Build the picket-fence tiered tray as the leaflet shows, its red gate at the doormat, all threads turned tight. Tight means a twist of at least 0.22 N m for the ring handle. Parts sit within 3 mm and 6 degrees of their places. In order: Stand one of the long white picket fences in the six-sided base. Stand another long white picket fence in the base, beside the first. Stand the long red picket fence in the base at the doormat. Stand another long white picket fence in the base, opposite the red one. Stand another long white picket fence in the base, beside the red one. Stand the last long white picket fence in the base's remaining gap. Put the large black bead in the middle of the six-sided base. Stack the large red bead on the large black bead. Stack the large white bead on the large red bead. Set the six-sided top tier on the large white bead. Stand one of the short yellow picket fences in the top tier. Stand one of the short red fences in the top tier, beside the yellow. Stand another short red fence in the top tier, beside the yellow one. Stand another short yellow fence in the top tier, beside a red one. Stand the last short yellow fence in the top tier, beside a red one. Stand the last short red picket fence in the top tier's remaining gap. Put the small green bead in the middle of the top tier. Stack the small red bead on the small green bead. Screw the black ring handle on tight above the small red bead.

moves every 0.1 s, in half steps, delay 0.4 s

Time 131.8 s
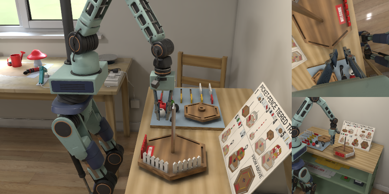C524 R514644521500600500401500513024e468509558

R558502590
R556502590
R556502590
R560502592502498498500
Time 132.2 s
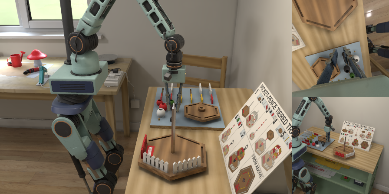C524 R528645544500600500401500512024e474509567

R558502590e530520532
R558500592e530522534
R556502592e530526538
R556502592
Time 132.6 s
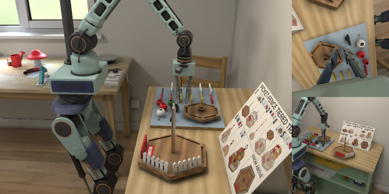C524 R541645564499600500401500512024e481512577

R558502592500498500500
R558502592
R558502592
R558502590
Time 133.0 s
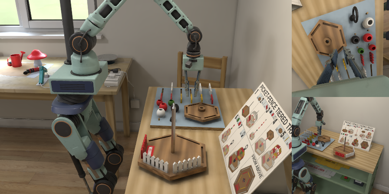C524 R552645581500600500401500511024e488517585

R558502590
R558504592502498498500
R556504590
R551508579
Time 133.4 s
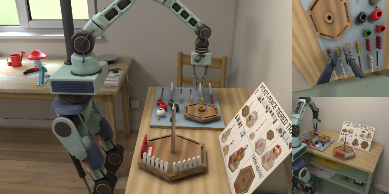C524 R566646603499600499401499510024e495526595

R546510569
R535514554
R524516538
R513516521
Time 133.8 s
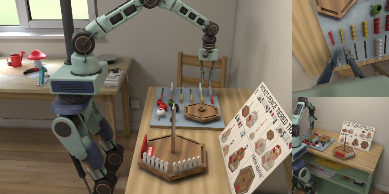C524 R577646621499600500400499509024e502538605

R507514508
R502510502500498500500
R500506500
hold
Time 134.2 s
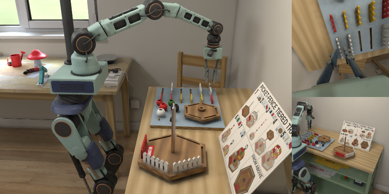C524 R586649635500600500400500509024e507551612

hold
hold
hold
R500514500500502500500
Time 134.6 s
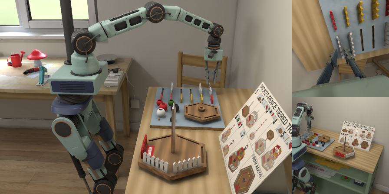C524 R587652636500600500400500509024e507554613

R500530500
R498542500502502498500
R498546500
R500536498
R500524500
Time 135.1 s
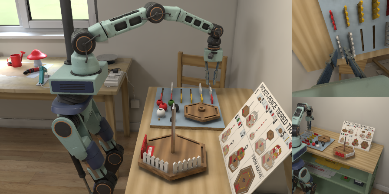C524 R587653636500600500400500509024e507555612

R500510500
hold
R500502500
R500502500500500500476
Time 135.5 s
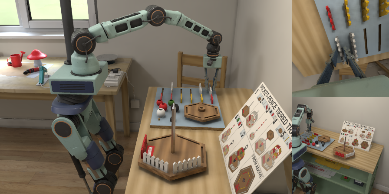C524 R587662636500600501400500510024e509558613

R500500500
hold
hold
hold
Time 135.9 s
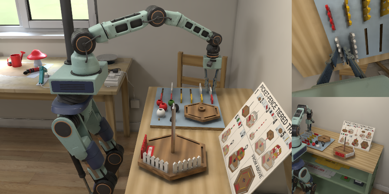C524 R587663636501600501400501510024e509559613

hold
hold
hold
R500480500
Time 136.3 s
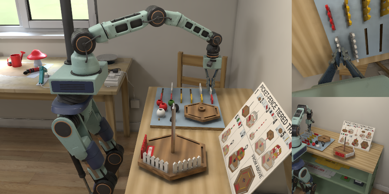C524 R587663636501600501400501510006e509559613

R500456496
R495430482
R490416461
R484428435498502502500e483432459
R480450413e481438449
R478476402
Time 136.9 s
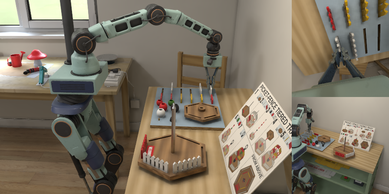C524 R587659636501600501400501510006e508556612

R476488398
R475498394
R475504394
R475506394498502500500
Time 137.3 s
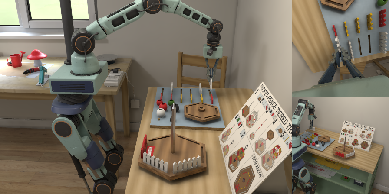C524 R584644623501600500401501511006e504541604

R475504394
R477504396
R477506396498500502500
R475506396
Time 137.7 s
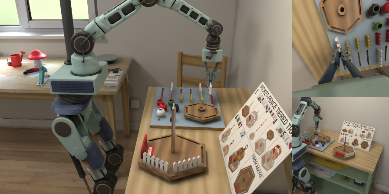C524 R578643600500600500401500511006e500532593

R475504396498500500500
R475504396498502500500
R477504396
R477506394e488500443
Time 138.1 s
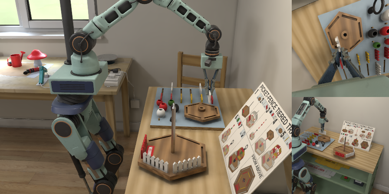C524 R573644580500600500401500511006e497529583

R475506394498500500500
R475506394
R475506396
R475504394498502500500
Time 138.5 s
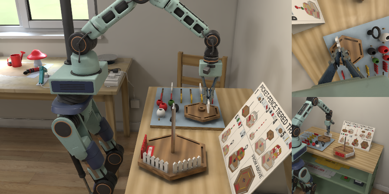C524 R567645554500600498401500512006e495528573

R477504396
R475504394
R475506394498500500500
R475506396
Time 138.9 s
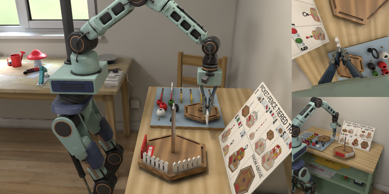C524 R561646531500600498401500512006e493529561

R474510398
R478512408498502500500
R481514421
R488516441
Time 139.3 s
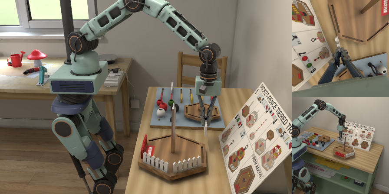C524 R556647509500600497401500513006e491533550

R492520461
R497520482
R498516494
R500510500
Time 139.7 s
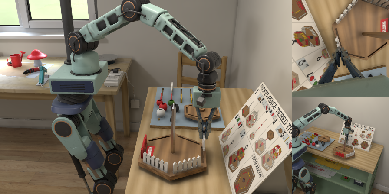C524 R551650489499600497401500514006e489541540

hold
R500502502
hold
R500500500
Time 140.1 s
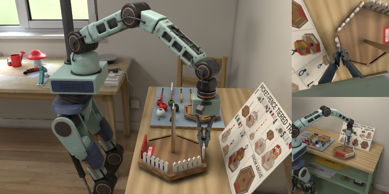C524 R550654483500600497401500514006e489545537

hold
hold
hold
R498502496502500500500
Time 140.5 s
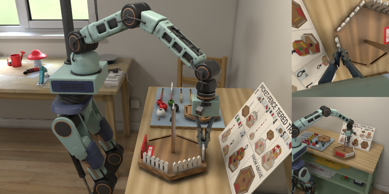C524 R550654483500600496401500514006e489546537

R499502492504500502500
R499504492
R500506498
R500508500
R500510500
R500508502
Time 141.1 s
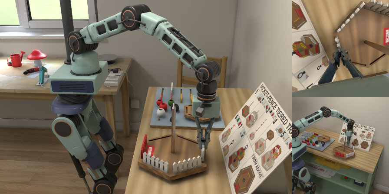C524 R549655482499600498401499514006e489547535

R502504506
R502504504502500500500
R500508498504500500500
R500510496506500498500
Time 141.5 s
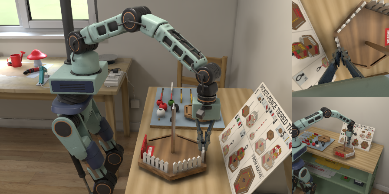C524 R549657482498600498401499514006e490549535

R500508496504500498518
hold
hold
hold
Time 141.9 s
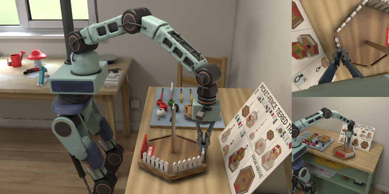C524 R549658482498600500401498514006e490550534

R498500500
hold
hold
hold
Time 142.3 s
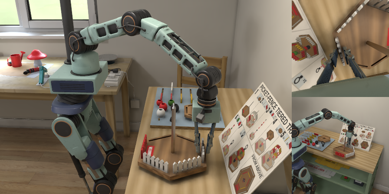C524 R549659482499600502401499514024e490552533

hold
hold
R500478500
R500456504
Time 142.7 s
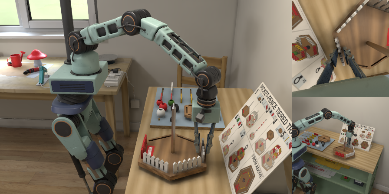C524 R549659482499600501401499514024e490551533

R498440524e485454513
R495438550
R493452576
R490472598
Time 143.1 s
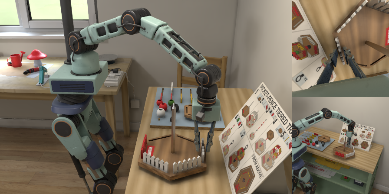C524 R549656482499600501401499514024e489550533

R489490610
R489494608500498502500
R489498606
R489498608
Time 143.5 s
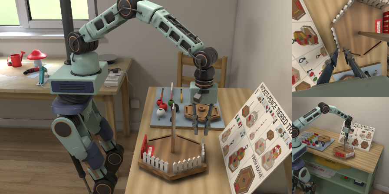C524 R548645492500600501401500514024e486537539

R487498609
R489498610502498500500
R489500606
R489500608
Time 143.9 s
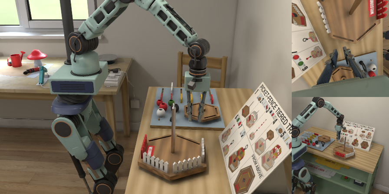C524 R546644518499600500401499513024e484524552

R487498609e489476545
R487498607e489478541
R489500606
R489500610500498500500
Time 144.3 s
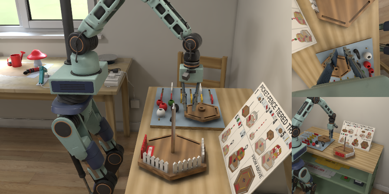C524 R543643542500600501401499512024e482517564

R489498610
R487498609
R489498608
R489500610
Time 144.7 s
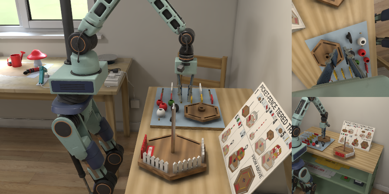C524 R541643565500600501401500512024e480512574

R489498608502498500500
R487498605
R487500605
R487500607500498500500e499506542
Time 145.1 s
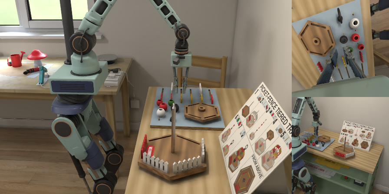C524 R539643589500600500401500511024e478509586

R489504610
R489506606
R490514596
R491520576
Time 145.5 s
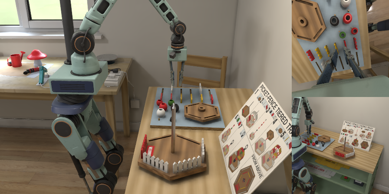C524 R536642609500600500401500510024e477509597

R494526556
R496530536
R499524516
R500518504
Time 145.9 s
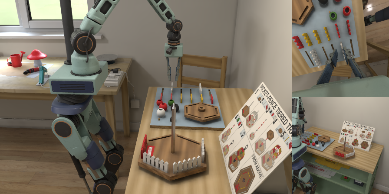C524 R534645634500600500400500510024e477511607

R500510500
R500506500
hold
hold
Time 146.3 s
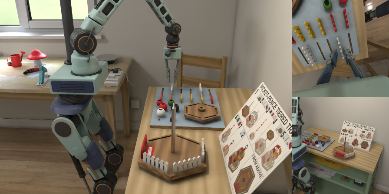C524 R533650640500600500400500510024e480515613

hold
R500516504
R502530506498500502500
R502544506
R502546506
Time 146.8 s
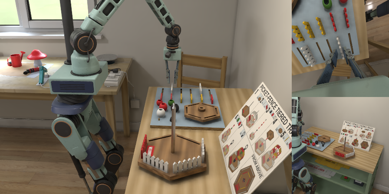C524 R533651641500600500400500510024e481516613

R500536504
R500522500
R500512500
hold
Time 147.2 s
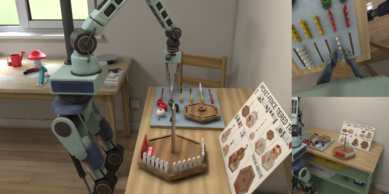C524 R533657641499600499400499510024e484520615

R500500500
R500500500500500500476
hold
hold
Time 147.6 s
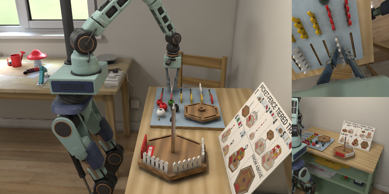C524 R533663642499600499400499510024e487523617

hold
hold
hold
hold
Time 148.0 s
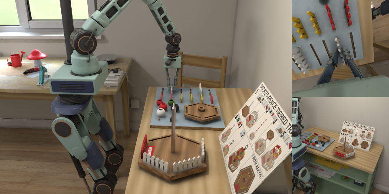C524 R533663642500600500400500510019e487523617

hold
R498478498
R498454496
R495430482500504500500
R490420461500510500500e459446457
